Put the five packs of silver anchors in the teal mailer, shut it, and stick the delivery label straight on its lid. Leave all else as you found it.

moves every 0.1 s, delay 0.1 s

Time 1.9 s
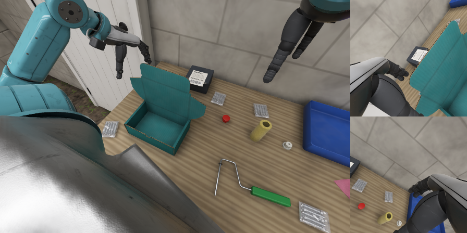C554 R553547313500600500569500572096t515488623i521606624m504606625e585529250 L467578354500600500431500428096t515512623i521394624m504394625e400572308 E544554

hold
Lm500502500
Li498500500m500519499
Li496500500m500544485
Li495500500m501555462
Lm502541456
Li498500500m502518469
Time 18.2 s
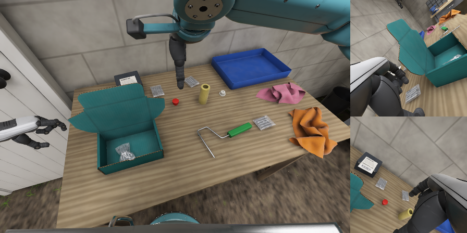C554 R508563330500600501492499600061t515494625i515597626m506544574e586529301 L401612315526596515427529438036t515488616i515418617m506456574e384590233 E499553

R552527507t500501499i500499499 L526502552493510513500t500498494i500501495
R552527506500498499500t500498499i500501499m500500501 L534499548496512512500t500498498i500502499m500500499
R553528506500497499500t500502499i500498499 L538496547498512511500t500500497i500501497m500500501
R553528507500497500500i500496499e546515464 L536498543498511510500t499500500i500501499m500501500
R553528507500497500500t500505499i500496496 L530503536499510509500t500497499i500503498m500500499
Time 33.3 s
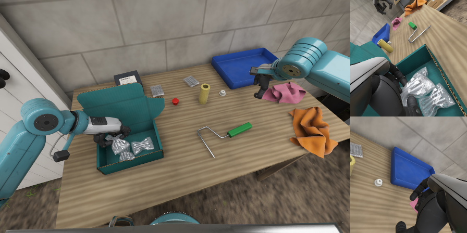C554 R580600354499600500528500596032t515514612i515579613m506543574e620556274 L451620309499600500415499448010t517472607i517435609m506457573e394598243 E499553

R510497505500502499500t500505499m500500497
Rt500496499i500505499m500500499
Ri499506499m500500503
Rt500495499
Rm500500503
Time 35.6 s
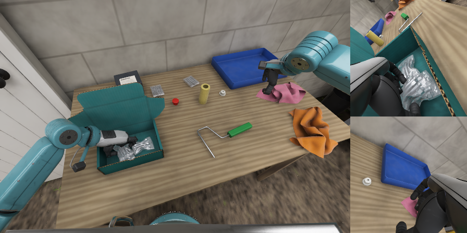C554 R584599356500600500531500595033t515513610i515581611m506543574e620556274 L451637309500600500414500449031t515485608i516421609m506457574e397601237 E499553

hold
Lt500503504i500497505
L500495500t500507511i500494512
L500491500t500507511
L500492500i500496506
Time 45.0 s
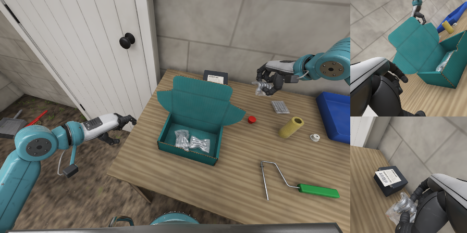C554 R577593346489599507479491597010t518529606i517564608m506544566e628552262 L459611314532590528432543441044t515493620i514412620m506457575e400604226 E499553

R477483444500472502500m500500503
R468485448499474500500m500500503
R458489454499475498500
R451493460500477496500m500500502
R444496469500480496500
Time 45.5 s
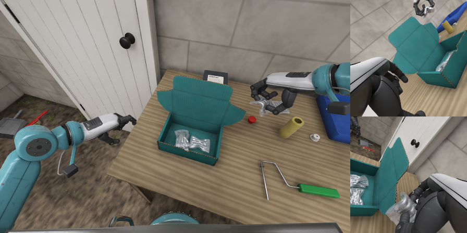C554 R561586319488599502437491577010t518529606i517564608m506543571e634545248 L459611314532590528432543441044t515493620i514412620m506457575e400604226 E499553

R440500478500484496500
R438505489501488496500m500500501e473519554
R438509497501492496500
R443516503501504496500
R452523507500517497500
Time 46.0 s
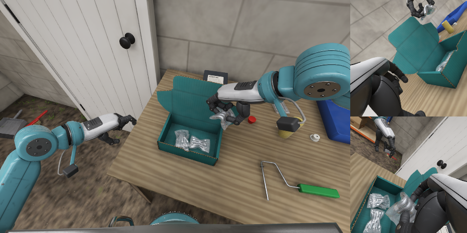C554 R528590312497600501423497563010t518529606i517565608m506543572e618556277 L459611314532590528432543441044t515493620i514412620m506457575e400604226 E499553

R468525507500528498500
R484525507500534499500
R496524506500536500500
R502523505500536500500
R505523505500536499500
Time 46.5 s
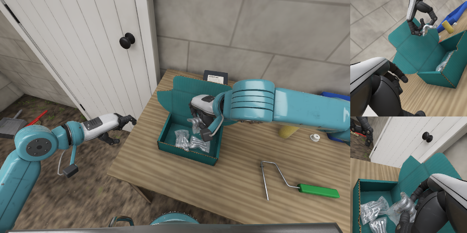C554 R519602315499600501469499595010t518529606i517565608m506543572e600569288 L459611314532590528432543441044t515493620i514412620m506457575e400604226 E499553

R507524505499536499500m500500501e474520504
R507526505499535499500e475520502
R507528505500534500500e476522499
R505528503500525500500e482520496
R503524501500514499500e491513495
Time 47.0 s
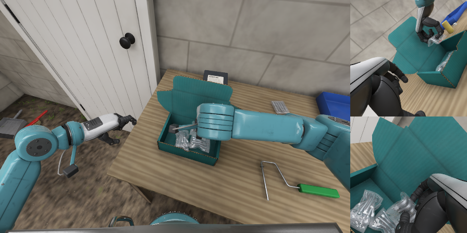C554 R522616318499600500527500596010t518529606i517565608m506543573e588580288 L459611314532590528432543441044t515493620i514412620m506457575e400604226 E499553

R502515500500505499500
R501507500
hold
hold
hold
hold
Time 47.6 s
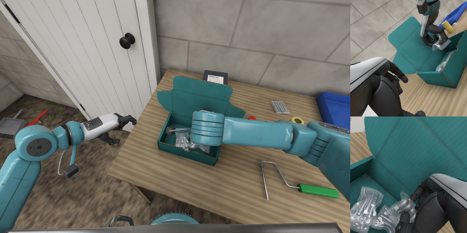C554 R523620318500600500531500595010t518529606i517565608m506543573e587582287 L459611314532590528432543441044t515493620i514412620m506457575e400604226 E499553

hold
hold
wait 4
R500508500
R500518500
R500531500
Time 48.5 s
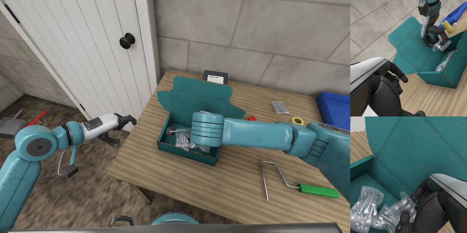C554 R523624318500600500531500595010t518529606i517565608m506543573e587583286 L459611314532590528432543441044t515493620i514412620m506457575e400604226 E499553

R500537500500499500500
R500532499
R500523500t499500500i500499499
R500512500t499497501i500502500e501502499
Rt499491501i499509500m500500501e501499501
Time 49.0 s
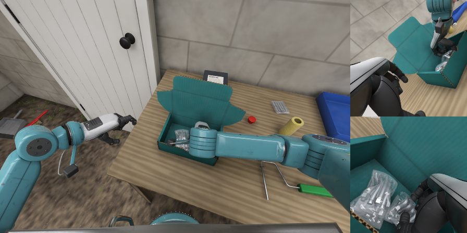C554 R523637318501600500530500595010t518529606i517565608m506543573e587588282 L459611314532590528432543441044t515493620i514412620m506457575e400604226 E499553

Rt498490500i498513500
Rt498489501i498512500
Rt499491501i499507500
Ri500502500
Rt500499500
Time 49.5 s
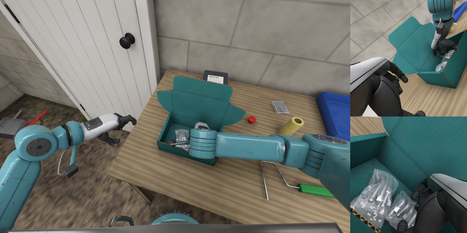C554 R523637318500600500530500595033t516513608i516579608m506543574e587587282 L459611314532590528432543441044t515493620i514412620m506457575e400604226 E499553

Rt499498504i499503505
R500495500t499494511i499508513
R500491500t500494511
R500492500
Rt500499502
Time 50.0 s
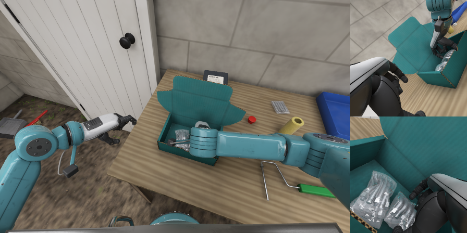C554 R523635318500600500530500595043t515507619i515588621m506543574e588587283 L459611314532590528432543441044t515493620i514412620m506457575e400604226 E499553

hold
Rt500499501
hold
R500495500
R500486500
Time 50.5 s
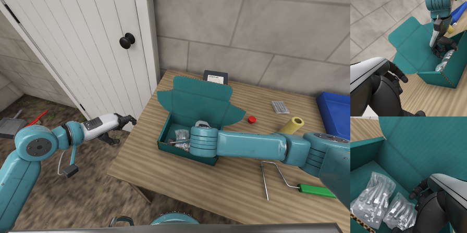C554 R523634318500600500530500595044t515506621i515587621m506543574e588586283 L459611314532590528432543441044t515493620i514412620m506457575e400604226 E499553

R499473500
R499460499500499500500e499486512
R497449496499493500500t500500499i501500499e502479515
R493444491497483500500e505474516
R490442487496474500500t499502499i500498500e508464519
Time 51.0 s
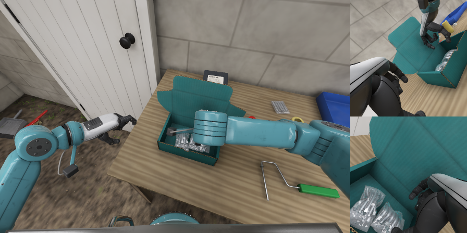C554 R521613316500600499519501598043t516506620i515587621m506543574e588578289 L459611314532590528432543441044t515493620i514412620m506457575e400604226 E499553

R488442484496468500500t500501499i500499499e512446522
R491442485496468500500t500502500i500498500e515440518
R498441488496472499500t500505500i500495500m500500499e516448510
R512445496497482499500t500501499i499500500m500500501e520461500
R527451508498495500500t500502499i500498499m500500499e527468491
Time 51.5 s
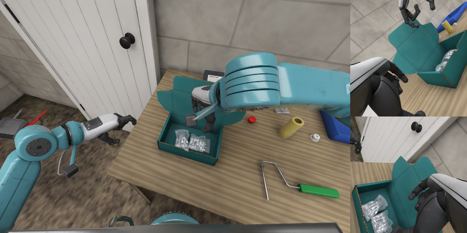C554 R519585310503600494473506596038t515510620i515583620m506543573e594556296 L459611314532590528432543441044t515493620i514412620m506457575e400604226 E499553

R540461520500508501500t500498497i500501496m500500501e533472484
R546472528501516501500t500499500i501500500e534479480
R548484533502518501500t500503500i500497500m500500498
R547492538502516501500t500500499i500501500m500501500
R546500541502514501500t500503499i500498498m500500499
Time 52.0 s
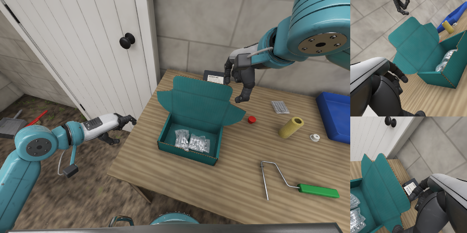C554 R543570324500600495493505600036t515511618i515582619m506543573e612544285 L459611314532590528432543441044t515493620i514412620m506457575e400604226 E499553

R544506544502511501500t500498497i500502497m500500501
R542511545502508502500t500499500i500501500
R540515546502506502500t500502499i500498500m500500499
R540518544503506501500t500501496i500499497m500500501
R541521541503505500500t500502500i500498499m500501500
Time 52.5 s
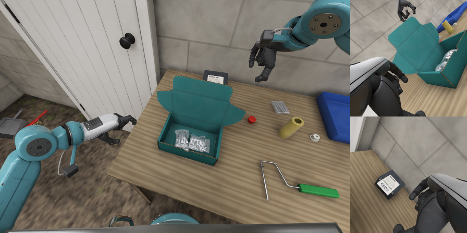C554 R564575348496600498508502600035t515512615i515581616m506543573e618548278 L459611314532590528432543441044t515493620i514412620m506457575e400604226 E499553

R544524536502505500500t500499498i500501497m500500501
R547526531501504500500t500500499i500500499
R550527524501504500500t500503498i500497499m500500499e507504490
R552529519501504499500t500501497i500500499m500500501e508504488
R552530513501503499500t500502500i500498499m500500499e508505488
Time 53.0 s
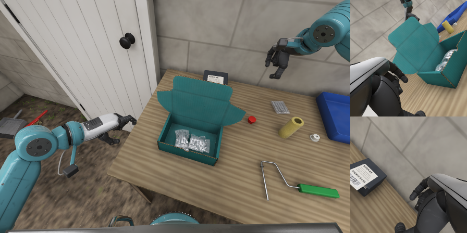C554 R590588363496600500516501599033t515514613i516580614m506544574e621551274 L459611314532590528432543441044t515493620i514412620m506457575e400604226 E499553

R552532508501503498500t500499498i500501497m500500501
R552532506501503498500t499500500i500500499
R553533504500503498500t500503499i500497500m500500498
R549533503500503498500t500499500i500499500m499500500
R544532503t500502500i500498499m500500499
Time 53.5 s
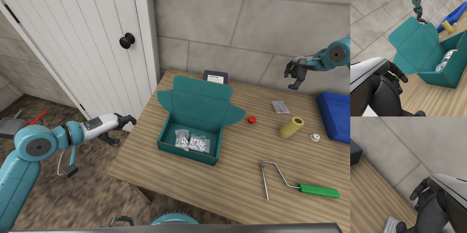C554 R617605366499600500521501598031t515515611i516578612m506544573e623555270 L459611314532590528432543441044t515493620i514412620m506457575e400604226 E499553

R532529502500502499500t500504499i500496498m500500497
R517524501
R506517501t500497498i499503499m500500502
R501508501501500499500i499505500
hold
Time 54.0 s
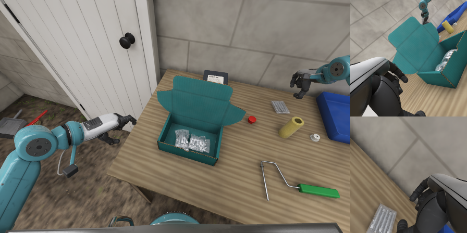C554 R626616366500600500523500597029t515516610i516577611m506544572e622558271 L459611314532590528432543441044t515493620i514412620m506457575e400604226 E499553

Ri500502500
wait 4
R499500499
hold
hold
hold
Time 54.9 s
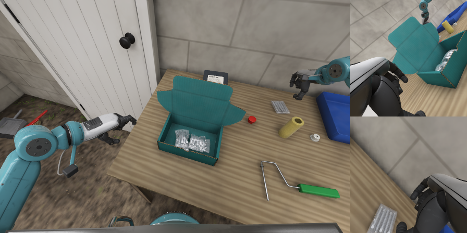C554 R626616366500600500523500597034t515513609i515581611m506544574e622558270 L459611314532590528432543441044t515493620i514412620m506457575e400604226 E499553

R500508500
R500518501
R499532501
R500541501
R500544500
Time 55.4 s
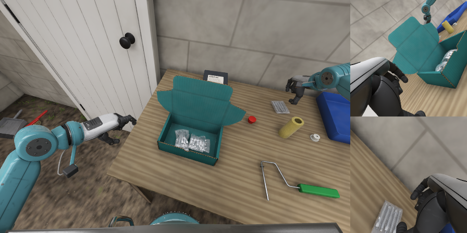C554 R626625366500600500523500597034t515513609i515581611m506544574e620561271 L459611314532590528432543441044t515493620i514412620m506457575e400604226 E499553

R500540500e487514509
R500530500
R500520501t501504498i501497497
R500513500t501509497i501492497
R500508499t502512498i501489498
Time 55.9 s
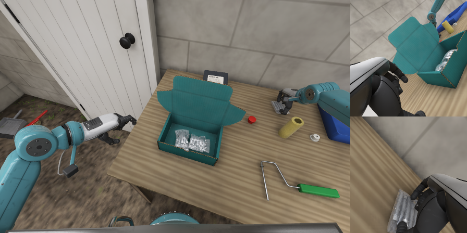C554 R626642367500600500523500597029t515516607i516577608m506544574e614569276 L459611314532590528432543441044t515493620i514412620m506457575e400604226 E499553

Rt502511499i501489500
Rt501498500i501495500
Rt500499500i500499499
Rt501502499i501497498m500500498
Rt501506499i501494498m500500497
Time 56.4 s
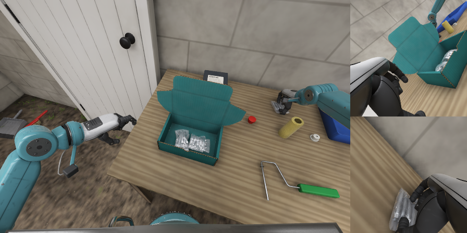C554 R626642367500600500523499597021t516521606i517571607m506544574e613569276 L459611314532590528432543441044t515493620i514412620m506457575e400604226 E499553

Rt501506499m500500497
Rt501505499i501494499m500500497
R500503500t501505499m500500497
R500498500t501505499i501495499m500500497
R499490500t500505500m500500497
R499478500t500505500i500495499m500500497
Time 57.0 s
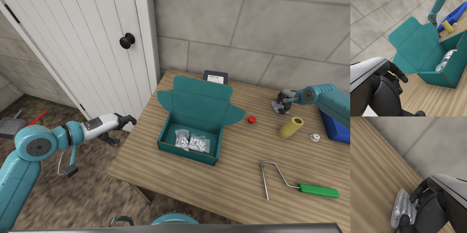C554 R626641367500600500523500597015t517525605i518567607m506544568e614568275 L459611314532590528432543441044t515493620i514412620m506457575e400604226 E499553

R498465500t500505499i500495499m500500497
R493454501500499500500t501504499m500500497
R482449501t500498501i499504502m500500506
R472447503500498500500m500500506
R465449503m500500506
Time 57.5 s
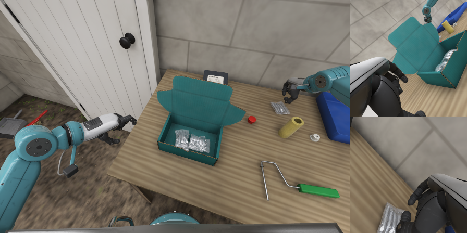C554 R622623367500600500522500598007t517530605i518562606m506544566e620561272 L459611314532590528432543441044t515493620i514412620m506457575e400604226 E499553

R460452504499497500500m500500504e500483507
R457455504499497499500
R455457504499497499500m500500502
R453458502500497500500
R452460499500496500500
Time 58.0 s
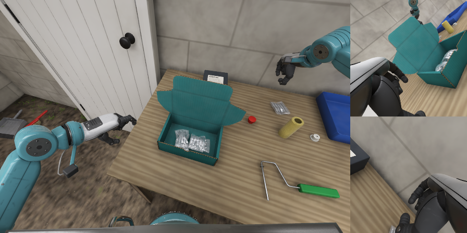C554 R599596369502600500517500599013t517527606i517566608m506543574e619553277 L459611314532590528432543441044t515493620i514412620m506457575e400604226 E499553

R451461495499496499500
R452463489499495499500
R452465481499495500500e492485511
R455470472499494500500
R458474464498493500500
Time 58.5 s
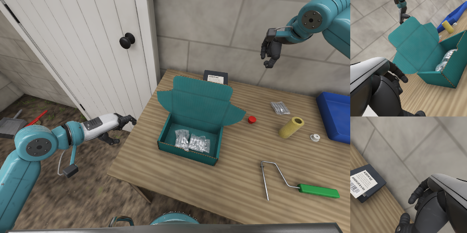C554 R576578364503600500510500600013t517527606i517566608m506543574e614548282 L459611314532590528432543441044t515493620i514412620m506457575e400604226 E499553

R461480458498493500500
R464485453498493499500
R465490450497492499500
R464494449497491500500
R462498451497490501500
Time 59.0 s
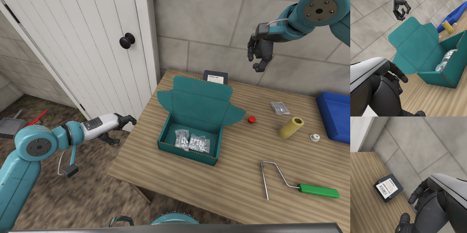C554 R554568339505600498496502600013t517527606i517566608m506543574e614544284 L459611314532590528432543441044t515493620i514412620m506457575e400604226 E499553

R459503453497490501500e488497511
R456509456497490501500
R453514460497490501500
R454522466497492501500e471507521
R456532473498497501500e468505521
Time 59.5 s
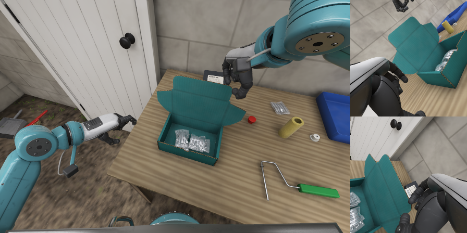C554 R532571316504600496478505597013t517527606i517566608m506543574e603545292 L459611314532590528432543441044t515493620i514412620m506457575e400604226 E499553

R463543485500506502500e467513518
R473551498501515502500e469519514
R484556509502522502500e473521509
R492558517503526501500e476526505
R496557519503526501500e478531501
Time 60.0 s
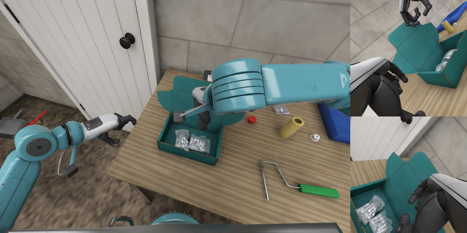C554 R517593313501600496495504600013t517527606i517566608m506543574e590551298 L459611314532590528432543441044t515493620i514412620m506457575e400604226 E499553

R498553518503524500500e480532499
R500544514503517500500e485526497
R500532508502509500500e493518496
R501519503e498509497
R500508500
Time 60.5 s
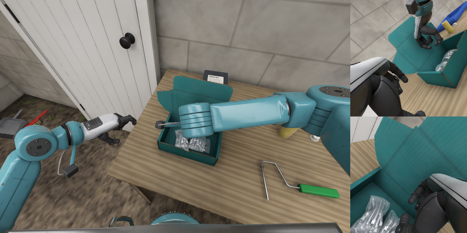C554 R516619321500600500530500595013t517527606i517566608m506543574e581566298 L459611314532590528432543441044t515493620i514412620m506457575e400604226 E499553

hold
R500500500
hold
R500498500
R499491500
R495483500500499500500
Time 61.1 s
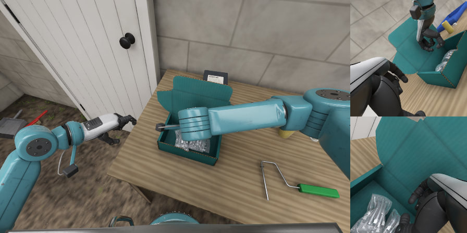C554 R516620320500600500530500595013t517527606i517566608m506543574e581566298 L459611314532590528432543441044t515493620i514412620m506457575e400604226 E499553

R481476500500495500500
R466471499500491500500
R456469499501488500500e466483512
R451470500501486501500t500499500i500502500e463476512
R451469508501486501500e465474509
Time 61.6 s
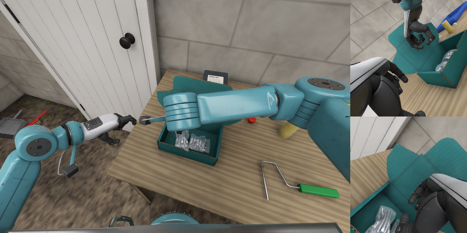C554 R501606320500600501517499599013t517527606i517566608m506543574e568558303 L459611314532590528432543441044t515493620i514412620m506457575e400604226 E499553

R457468520501488500500t500498500i500503500e469474506
R471470535500491499500t500498500e481477504
R485474547500494499500t500497500i500502500e491480503
R499478555i500502499e498484502
R508482558501499500500t500497500e501486501
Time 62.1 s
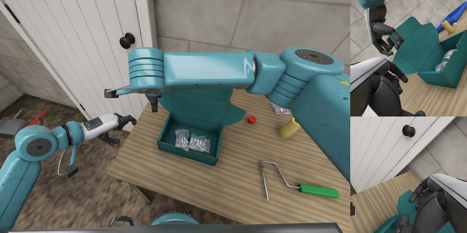C554 R485590336501600501500499600018t517524606i517570608m506543574e558546305 L459611314532590528432543441044t515493620i514412620m506457575e400604226 E499553

R516485558501501499500i499502500
R521486557501502499500t499497500i499503500
R529488553500502499500
R537488548501503498500t500498500i500503500
R547491535501503498500t500498500
